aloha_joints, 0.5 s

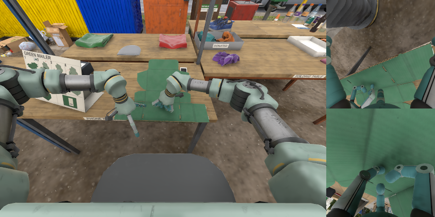R joints 77 16 -94 78 -121 70 55, 588 10 816, 18 30 -94, -97 20 -12, 12, tips 0 3 144, 16 10 108, -17 9 108. L joints 92 40 -107 110 -112 83 131, 449 163 866, -6 -11 -99, 7 99 -11, 142, tips 0 109 127, 93 -53 131, -94 -54 131. Torso joints 348. Base. Head 0 50. Camera 102 0 1378, 64 0 -77, 0 -100 0
[1.613, 0.698, -1.864, 1.916, -1.960, 1.455, 2.278, 1.00, 0.000, 0.109, 0.127, 0.093, -0.053, 0.131, -0.094, -0.054, 0.131, 1.350, 0.283, -1.638, 1.355, -2.120, 1.226, 0.952, 0.08, 0.000, 0.003, 0.144, 0.016, 0.010, 0.108, -0.017, 0.009, 0.108, 0.348, 0.000, 0.000, 0.000, 0.001, 0.872]

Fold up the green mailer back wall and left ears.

[1.635, 1.070, -1.908, 2.001, -1.843, 1.381, 1.782, 1.00, 0.000, 0.109, 0.127, 0.095, -0.054, 0.129, -0.095, -0.055, 0.128, 1.331, 0.275, -1.645, 1.338, -2.119, 1.219, 0.946, 0.08, 0.000, -0.004, 0.149, 0.016, 0.010, 0.108, -0.017, 0.009, 0.108, 0.350, 0.000, 0.000, 0.000, 0.002, 0.871]
